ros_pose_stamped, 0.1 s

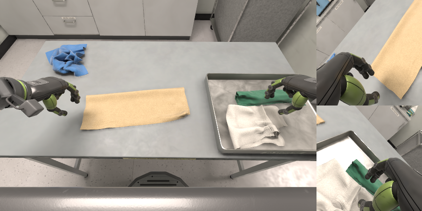R 353 -374 920, 3 1 -100, 97 23 3, 45, tips 15 17 124, 24 77 125, 7 77 125, -10 41 65, -21 39 59. L 345 282 916, 0 0 -100, -93 35 0, 35, tips 15 -22 124, 24 -72 126, 7 -72 125, -10 -40 66, -21 -39 60. Base. Head 0 58. Camera 88 0 1328, 53 0 -85, 0 -100 0
right_pose: {position: {x: 0.3526, y: -0.3739, z: 0.9204}, orientation: {x: 0.621, y: 0.784, z: 0.012, w: 0.010}}
right_gripper: {position: 0.0450}
right_thumb: {thumb_x: 0.0149, thumb_y: 0.0169, thumb_z: 0.1242}
right_index: {index_x: 0.0236, index_y: 0.0767, index_z: 0.1253}
right_middle: {middle_x: 0.0066, middle_y: 0.0771, middle_z: 0.1254}
right_ring: {ring_x: -0.0097, ring_y: 0.0407, ring_z: 0.0654}
right_little: {little_x: -0.0215, little_y: 0.0388, little_z: 0.0594}
left_pose: {position: {x: 0.3449, y: 0.2822, z: 0.9160}, orientation: {x: 0.568, y: -0.823, z: 0.002, w: 0.001}}
left_gripper: {position: 0.0355}
left_thumb: {thumb_x: 0.0149, thumb_y: -0.0216, thumb_z: 0.1242}
left_index: {index_x: 0.0236, index_y: -0.0719, index_z: 0.1255}
left_middle: {middle_x: 0.0067, middle_y: -0.0724, middle_z: 0.1251}
left_ring: {ring_x: -0.0097, ring_y: -0.0399, ring_z: 0.0661}
left_little: {little_x: -0.0213, little_y: -0.0391, little_z: 0.0597}
base: {forward: 0.0000, left: 0.0000, turn_left: 0.000}
head: {pan: 0.000, tilt: 1.012}

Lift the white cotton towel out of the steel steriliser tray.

right_pose: {position: {x: 0.3491, y: -0.4109, z: 0.9078}, orientation: {x: 0.629, y: 0.777, z: 0.012, w: 0.013}}
right_gripper: {position: 0.0453}
right_thumb: {thumb_x: 0.0150, thumb_y: 0.0167, thumb_z: 0.1242}
right_index: {index_x: 0.0235, index_y: 0.0768, index_z: 0.1253}
right_middle: {middle_x: 0.0065, middle_y: 0.0774, middle_z: 0.1253}
right_ring: {ring_x: -0.0097, ring_y: 0.0407, ring_z: 0.0651}
right_little: {little_x: -0.0213, little_y: 0.0388, little_z: 0.0594}
left_pose: {position: {x: 0.3449, y: 0.2822, z: 0.9157}, orientation: {x: 0.568, y: -0.823, z: 0.002, w: 0.001}}
left_gripper: {position: 0.0352}
left_thumb: {thumb_x: 0.0148, thumb_y: -0.0213, thumb_z: 0.1243}
left_index: {index_x: 0.0237, index_y: -0.0718, index_z: 0.1256}
left_middle: {middle_x: 0.0065, middle_y: -0.0729, middle_z: 0.1251}
left_ring: {ring_x: -0.0098, ring_y: -0.0400, ring_z: 0.0659}
left_little: {little_x: -0.0208, little_y: -0.0392, little_z: 0.0592}
